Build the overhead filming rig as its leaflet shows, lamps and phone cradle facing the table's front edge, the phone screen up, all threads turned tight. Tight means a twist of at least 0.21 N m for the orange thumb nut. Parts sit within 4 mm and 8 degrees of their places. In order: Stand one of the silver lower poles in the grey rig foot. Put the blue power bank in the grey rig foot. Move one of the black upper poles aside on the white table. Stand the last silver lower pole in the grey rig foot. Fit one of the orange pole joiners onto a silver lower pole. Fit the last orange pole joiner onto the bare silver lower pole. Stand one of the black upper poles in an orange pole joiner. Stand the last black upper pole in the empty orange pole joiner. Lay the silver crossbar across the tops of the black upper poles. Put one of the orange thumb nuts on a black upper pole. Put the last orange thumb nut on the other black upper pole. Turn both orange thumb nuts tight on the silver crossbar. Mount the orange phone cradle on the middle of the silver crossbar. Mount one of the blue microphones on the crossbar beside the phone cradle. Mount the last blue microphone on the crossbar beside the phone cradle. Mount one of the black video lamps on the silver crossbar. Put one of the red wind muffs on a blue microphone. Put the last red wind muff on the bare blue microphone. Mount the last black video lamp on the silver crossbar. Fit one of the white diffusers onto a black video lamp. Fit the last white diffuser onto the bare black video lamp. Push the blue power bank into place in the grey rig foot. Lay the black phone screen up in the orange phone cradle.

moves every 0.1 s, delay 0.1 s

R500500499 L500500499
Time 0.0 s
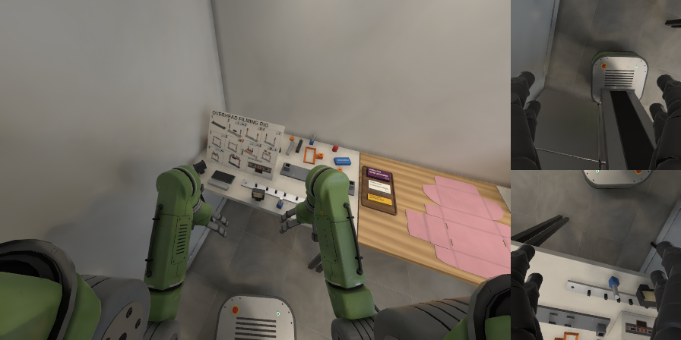C550 R542652314500600500400500507126t518426647i518574647m482574647r482426647e551617243 L457652314500600500600500493126t518574647i518426647m482426647r482574647e452617242

R501496501502503501500t500506500i500494500m500494500r500506500 L501500504501500500500
R503491503505508502500t500512500i500489500m500489500r500511500 L504499511502500500500
R505486505509513503500i500489500m500489500r500511500 L506499519504500500500
R507481508512518504500t500509499i500489499m500489499r500511499 L508499526505499499500t500499500i500501500m500501500r500499500
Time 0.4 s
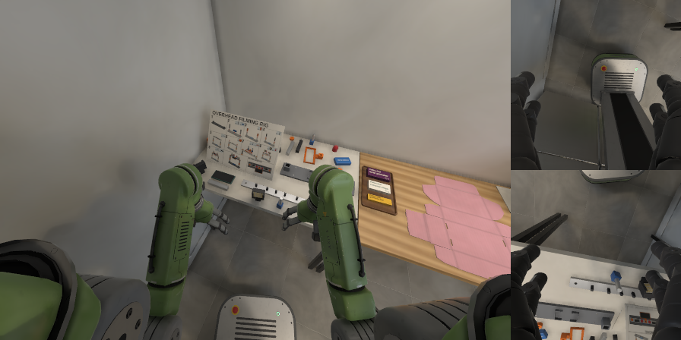C550 R543649316497600508402496518111t518437647i518564647m482564647r482436647e551620242 L459652319500600503600500493126t518574647i518426647m482426647r482574647e452618246

R508479509514520505500t500506500i500489500m500489500r500511500 L503499527505493499500t500494500i500506500m500506500r500494500
R507478509514521506500t500506500i500489500m500489500r500511500e500512495 L493499524503483499500t500488500i500512500m500512500r500488500
R507478509513520507500t500506500i500488500m500488500r500512500e500502496 L484499520502473499500t500488500i500512500m500512500r500488500e501503517
R507478508513520508500t500507500i500489500m500489500r500511500e500499497 L478499517501466499500t500491500i500511500m500511500r500489500e499499514
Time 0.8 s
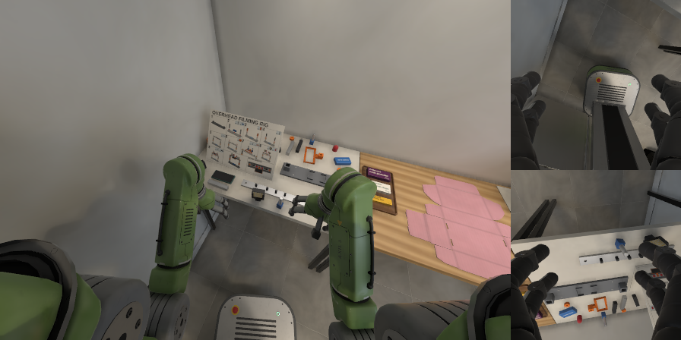C550 R546639321494596529412481544091t518444647i518551647m482551647r482449647e551624240 L456651329500600507599499517110t518563647i518437647m482437647r482563647e453621255

R507478508514520508500t500507500i500489500m500489500r500511500 L475499515501463499500t500494500i500511500m500511500r500489500
R507479508514520508500t500508500i500488500m500488500r500512500 L475499514501463499500t500495500i500511500m500511500r500489500
R507479509514519509500t500508500i500488500m500488500r500512500e500509503 L475500513501463499500t500495500i500511500m500511500r500489500e497501514
R508479510514519510500t500509500i500489500m500489500r500511500 L476502511500463498500t500494500i500511500m500511500r500489500
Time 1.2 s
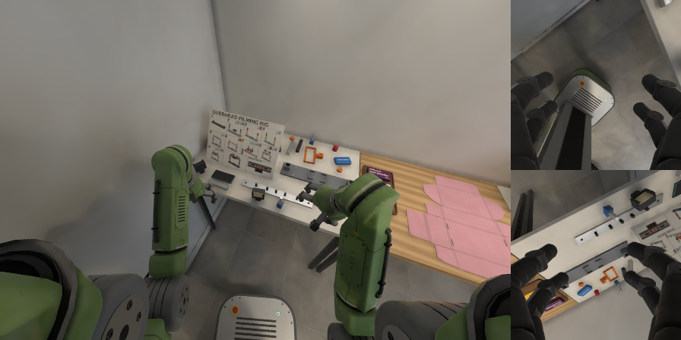C550 R549629326494587550432460561068t518454647i518538647m482538647r482462647e551628240 L446651336498600507574497567091t518556647i518449647m482449647r482551647e452620262

R508479509514519511500t500509500i500495500m500495500r500505500 L476503507501463498500t500492500i500511500m500511500r500489500
R507479508514518511500t500510500i500496500m500496500r500504500e500509504 L476504502501463499500t500492500i500511500m500511500r500489500e496501504
R507478508514518512500t500501500e500503499 L476506498501462499500t500491500i500512500m500512500r500488500e497498499
R507478508515517512500t500507499i500486497m500486497r500514497 L476508494501462499500t500491500i500512500m500512500r500488500
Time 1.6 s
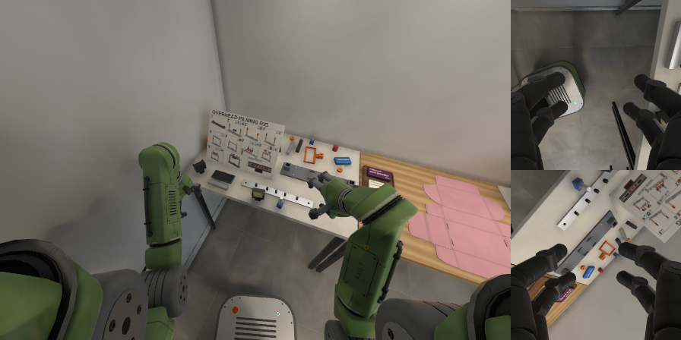C550 R552621330497576565455440566052t518463647i518532647m482532647r482468647e551633240 L436653338497600506534495594071t518548647i518460647m482460647r482540647e450621264

R507479508515517513500t500503500i500499500m500499500r500501500e500507500 L476509490501463499500t500491500i500512500m500512500r500488500e498504494
R507479509515516514500t500505500 L477511488501463500500t500491500i500505500m500505500r500495500
R506481508514515513500t500503500i500501500m500501500r500499500e500506500 L477512487501462500500t500488500i500506500m500506500r500494500e499504490
R505484507511512511500i500503500m500503500r500497500e500503499 L477512486502462499500t500488500e500502490
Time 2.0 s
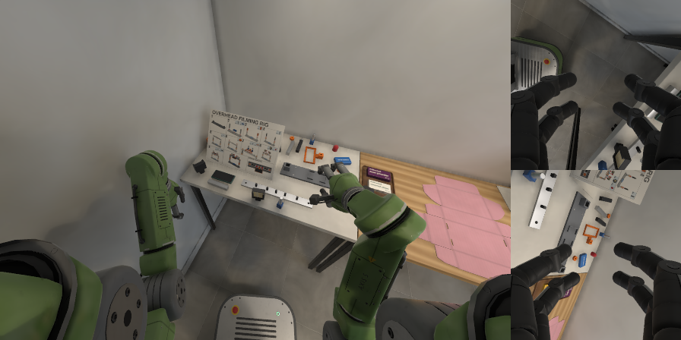C550 R556611335501559581484421559045t518467647i518529647m482529647r482472647e551636240 L426657334495600505478494597049t518537647i518471647m482471647r482529647e449623263

R504488505509509508500 L477512485502462499500t500497499i500508498m500508498r500492498
R503492502506506505500 L477512485501463499500t500489497i500519494m500519494r500481494
R501495501503503502500 L477511486501463500500t500497499i500502499m500502499r500498499
R500499500501501501500 L477512486502462500500t500490498i500508498m500508498r500492498
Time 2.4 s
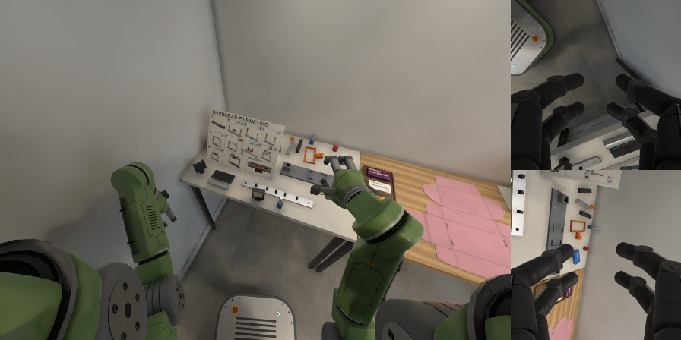C550 R557606337506550586500414551045t518469646i518530646m482530646r482470646e551638240 L414663328494600505425492565023t518524645i518485644m482485644r482515644e448627259

L477513486502462500500t500502501i500490503m500490503r500510503
R501499499 L477512486502463500500i500492502m500492502
L479510487502466500500
L483509488501471500500
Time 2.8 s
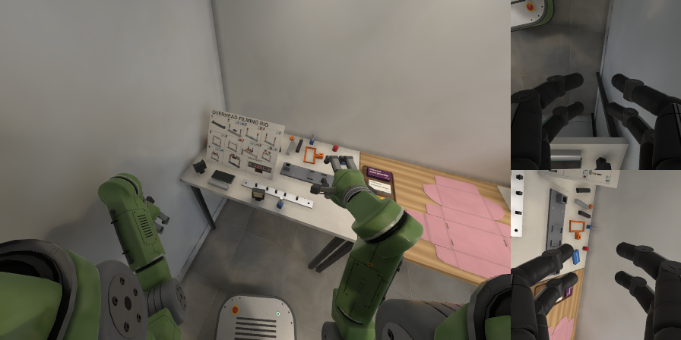C550 R557606337506550586501414550045t518469646i518530646m482530646r482470646e551638240 L405669322492600504402492516033t518525646i518476646m482476646r482524646e448633258

Re501512516 L488507491501479500500
Re501512516 L492504495501487500500
L496501497500493500500
Re500509512
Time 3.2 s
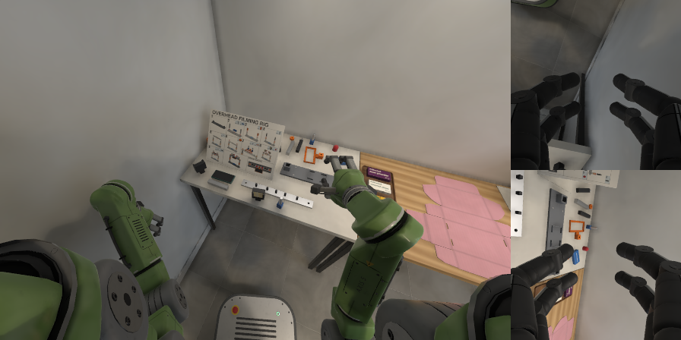C550 R557606337506550586501414550045t518469646i518530646m482530646r482470646e551639241 L401671320492600503401492493035t518526646i518475646m482475646r482525646e447635258

L500500499
hold
hold
Re500505505
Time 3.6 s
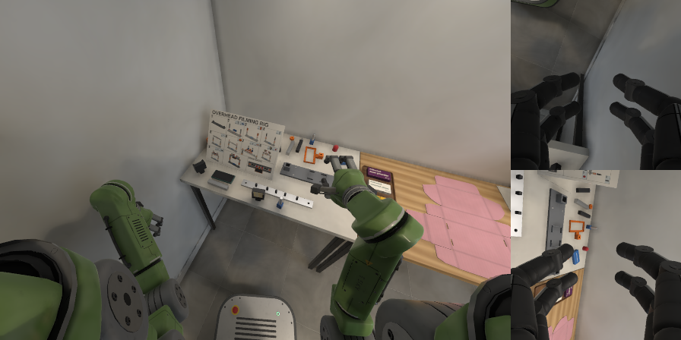C550 R557606337506550586501414550045t518469646i518530646m482530646r482470646e551640243 L400671320492600503401492493035t518526646i518475646m482475646r482525646e447635258

Re500505505
L501499499
hold
hold
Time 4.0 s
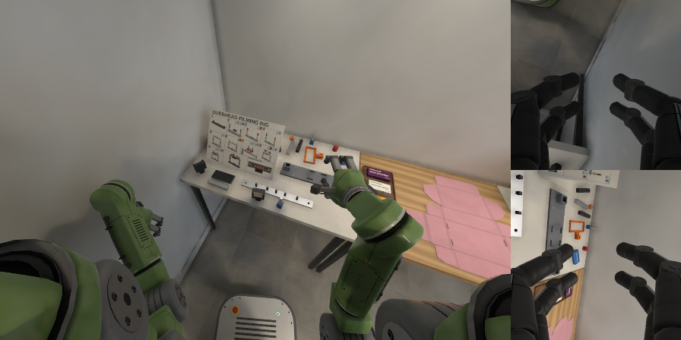C550 R557606337506550586501414550045t518469646i518530646m482530646r482470646e551641244 L401671320492600503401492493035t518526646i518475646m482475646r482525646e447635258

L500499498
B502498499
L500499499 B506491495
B511482490
B517474485
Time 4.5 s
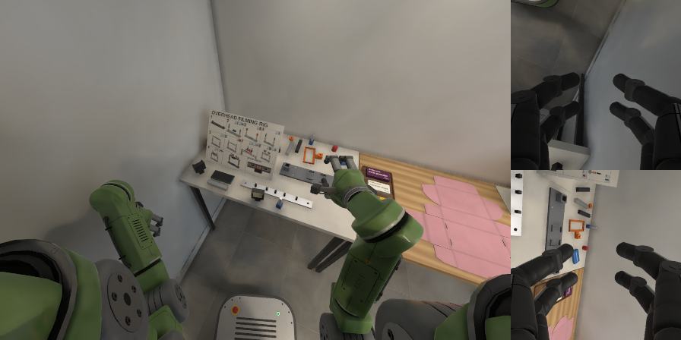C550 R558606337506550586500413550045t518469646i518530646m482530646r482470646e553641245 L401671320492600503401492493035t518526646i518475646m482475646r482525646e448635259

B522466481
B527459477
B530453474
B533448471
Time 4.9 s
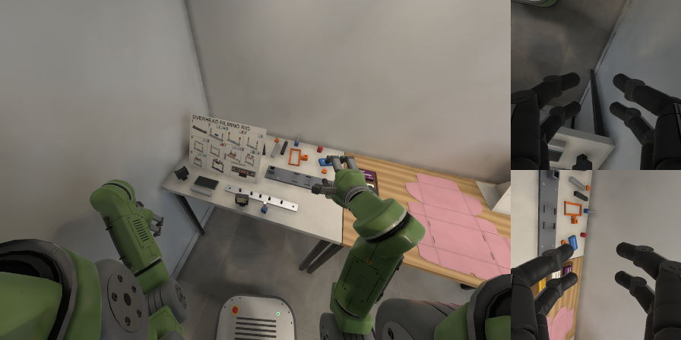C550 R558606337506550586501414550045t518469646i518530646m482530646r482470646e552641244 L401671320492600503401492493035t518526646i518475646m482475646r482525646e448635258

B535445470
B536443469
B536442468
B535444469
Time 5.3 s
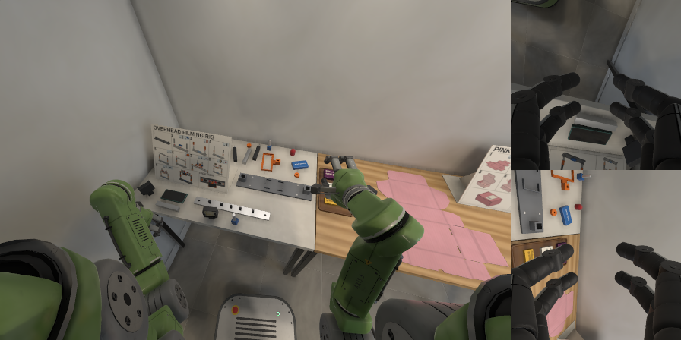C550 R557606337506550586500414550045t518469646i518530646m482530646r482470646e555641245 L401671319492600503401492493035t518526646i518475646m482475646r482525646e451635260

B534447470
B532450472
B528455475
B524462479
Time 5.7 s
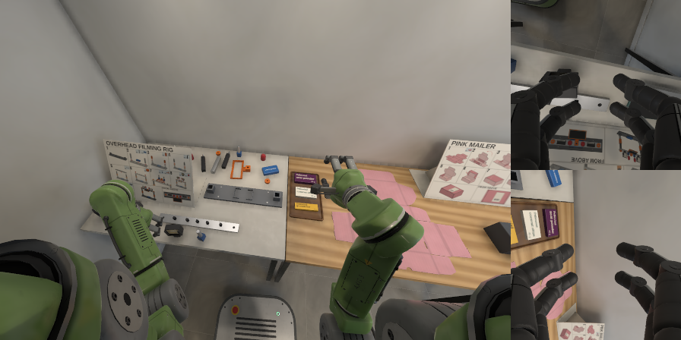C550 R557606337506550586501414550045t518469646i518530646m482530646r482470646e550641243 L400671319491600503401492493035t518526646i518475646m482475646r482525646e446635257

B520470483
B515477487
B509486492
B504494497
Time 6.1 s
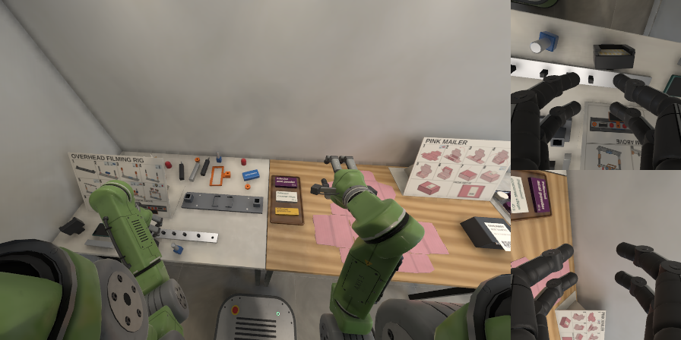C550 R557606337505550586501414550045t518469646i518530646m482530646r482470646e550641243 L400671319491600503401491493035t518526646i518475646m482475646r482525646e445635257

hold
hold
hold
hold
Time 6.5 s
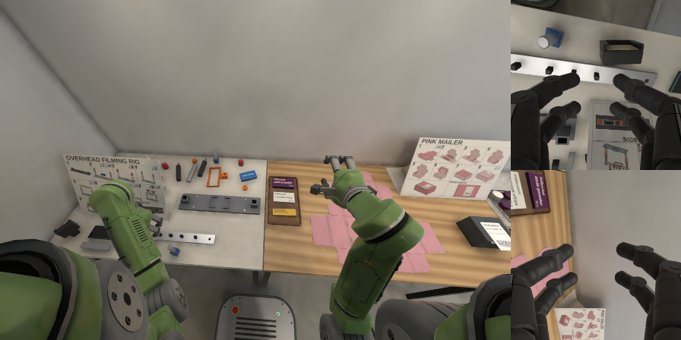C550 R557606337506550586500414550045t518469646i518530646m482530646r482470646e551641244 L400671319492600503401492493035t518526646i518475646m482475646r482525646e447635258

hold
hold
hold
hold
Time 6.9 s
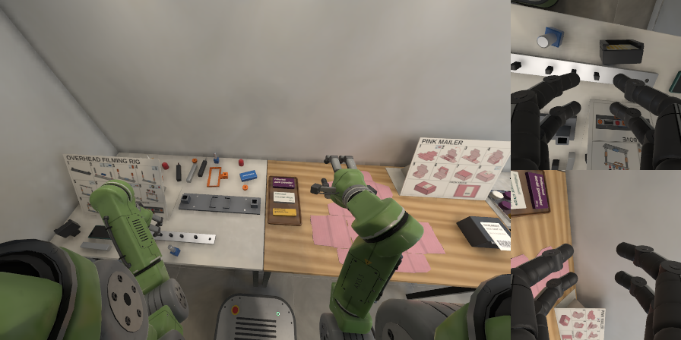C550 R557606337506550586501414550045t518469646i518530646m482530646r482470646e551641244 L400671319492600503401492493035t518526646i518475646m482475646r482525646e447635258

hold
L488504497501492500500
L475508496501483500500
L463512496502475500500
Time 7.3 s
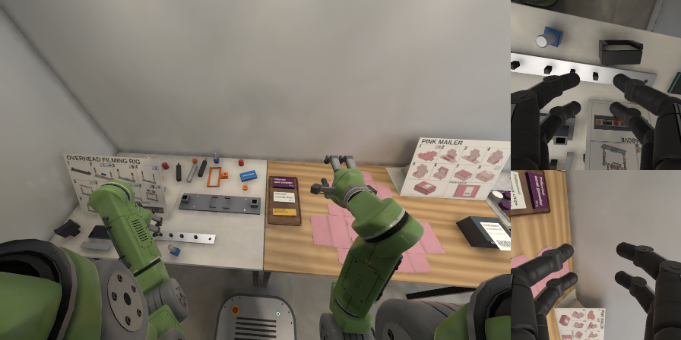C550 R557606337506550586501414550045t518469646i518530646m482530646r482470646e551641244 L397672319491600503402492485035t518526646i518475646m482475646r482525646e445636260

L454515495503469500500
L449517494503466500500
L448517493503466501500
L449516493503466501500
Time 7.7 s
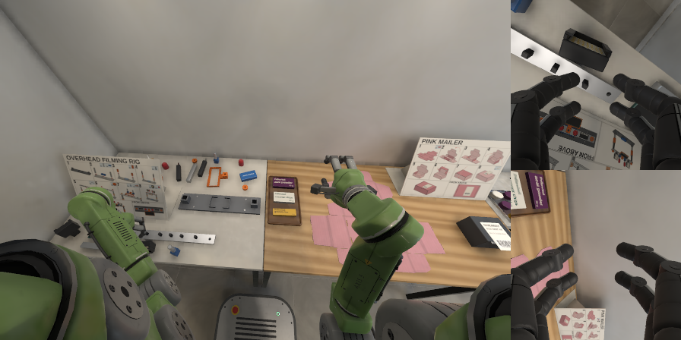C550 R557606337506550586501414550045t518469646i518530646m482530646r482470646e551641244 L377679317491600502419494442035t518526646i518475646m482475646r482525646e435639266

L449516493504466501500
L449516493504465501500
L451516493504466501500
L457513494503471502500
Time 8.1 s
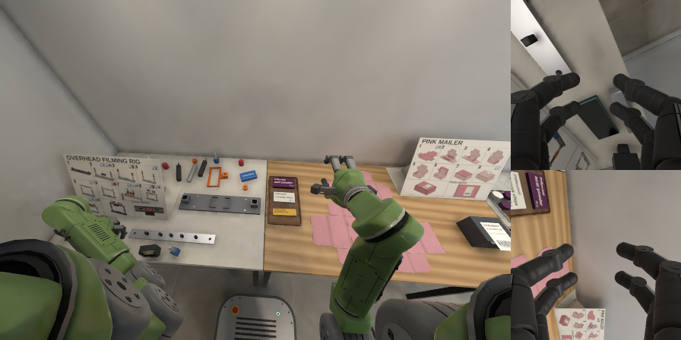C550 R557606337506550586501414550045t518469646i518530646m482530646r482470646e551641244 L355687314490599502458497409035t518526646i518475646m482475646r482525646e422638271

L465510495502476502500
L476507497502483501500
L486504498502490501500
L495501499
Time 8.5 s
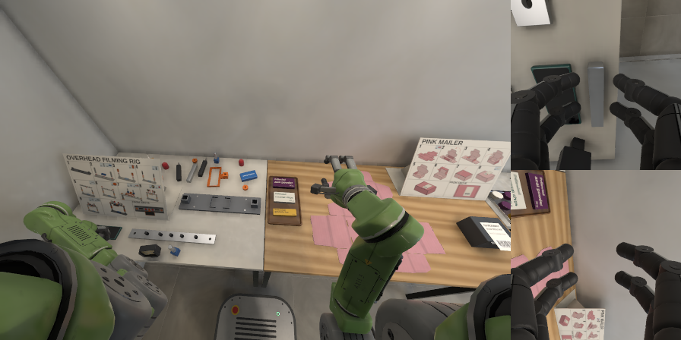C550 R557606337506550586500414550045t518469646i518530646m482530646r482470646e552641244 L342691313489599501486499401035t518526646i518475646m482475646r482525646e415636273

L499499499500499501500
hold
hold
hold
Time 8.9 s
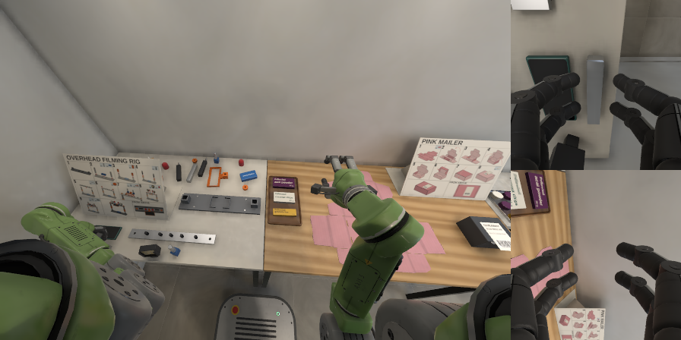C550 R557606337506550586501414550045t518469646i518530646m482530646r482470646e551641244 L340692313488599501490500400035t518526646i518475646m482475646r482525646e414635273

hold
L503506500
L505512500
L504515500
L502514499501501501500
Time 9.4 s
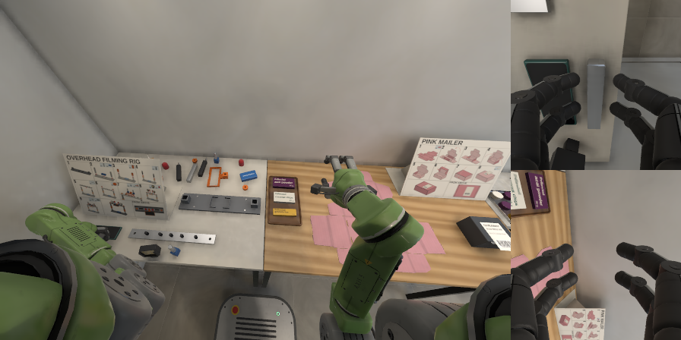C550 R557606337506550586501414550045t518469646i518530646m482530646r482470646e551641244 L341695313488599501490500401035t518526646i518475646m482475646r482525646e415636273

L501514499
L501513499500500500500
L501507499
L501502499
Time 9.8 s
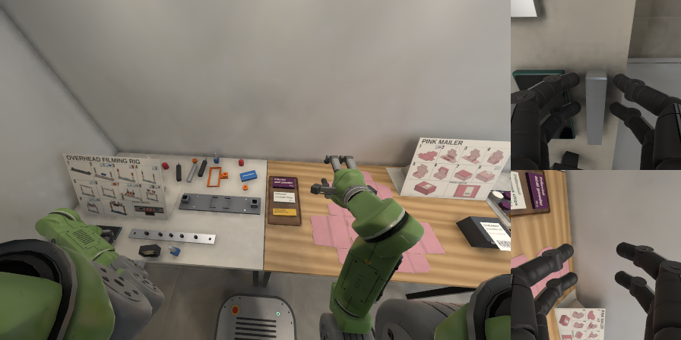C550 R557606337506550586501414550045t518469646i518530646m482530646r482470646e551641244 L341701313488599501489500401035t518526646i518475646m482475646r482525646e415637272

hold
Lt500498500i500502500m500502500r500498500
Lt500493500i500508500m500508500r500492500
Lt500489500i500511500m500511500r500488500
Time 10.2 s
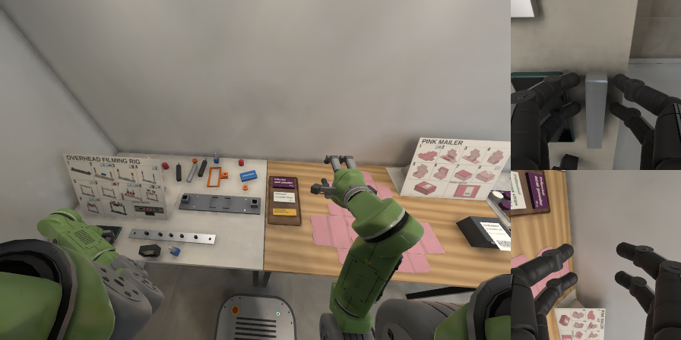C550 R557606337506550586501414550045t518469646i518530646m482530646r482470646e551641244 L341702313488599501489500401031t518523646i518477646m482477646r482523646e415637272

Lt500490500i500510500m500510500
Lt500495498i500509497m500509497r500491497
Lt500487494i500521490m500521490r500479490
Lt500478488i500533481m500533481r500467481
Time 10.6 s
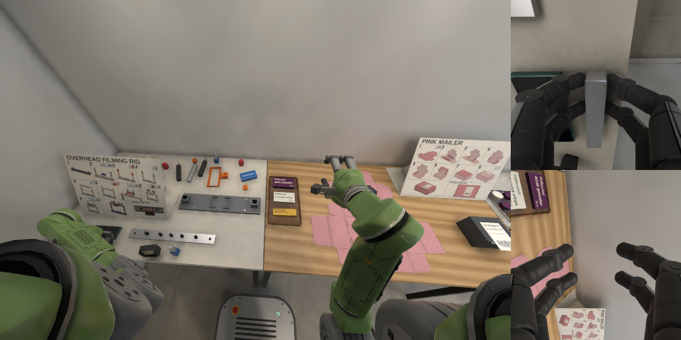C550 R557606337506550586501414550045t518469646i518530646m482530646r482470646e551641244 L341702313488599501489500401018t518517646i518483646m482483647r482517647e415637272

Lt500477488i500533481m500533481r500466480
L501497499i500532483
L501491499t500478489m500532482
L501485499r500467481
